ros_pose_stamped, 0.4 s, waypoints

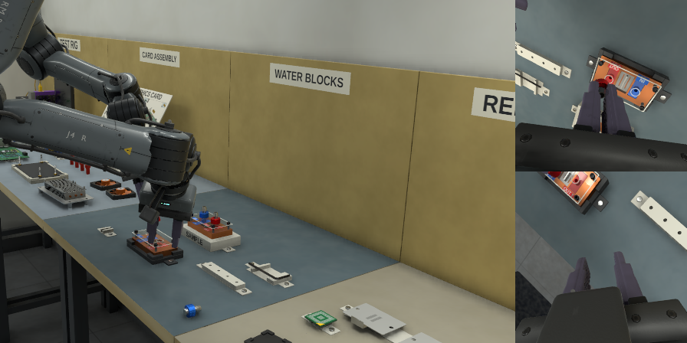R 226 -153 102, 14 40 -91, 78 -61 -15, 34. L 276 -8 108, 11 -33 -94, -13 93 -35, 10. Base. Camera -278 -1084 505, 59 76 -25, 79 -61 3
right_pose: {position: {x: 0.2259, y: -0.1526, z: 0.1016}, orientation: {x: -0.884, y: -0.414, z: -0.151, w: 0.156}}
right_gripper: {position: 0.0344}
left_pose: {position: {x: 0.2759, y: -0.0075, z: 0.1076}, orientation: {x: -0.074, y: 0.981, z: -0.173, w: 0.043}}
left_gripper: {position: 0.0095}
base: {forward: 0.0000, left: 0.0000, turn_left: 0.000}

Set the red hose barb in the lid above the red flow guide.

right_pose: {position: {x: 0.2193, y: -0.2382, z: 0.0847}, orientation: {x: -0.982, y: -0.167, z: -0.039, w: 0.074}}
left_pose: {position: {x: 0.2887, y: -0.0164, z: 0.0893}, orientation: {x: -0.166, y: 0.986, z: -0.019, w: 0.004}}
left_gripper: {position: 0.0000}
base: {forward: -0.0001, left: 0.0001, turn_left: 0.000}
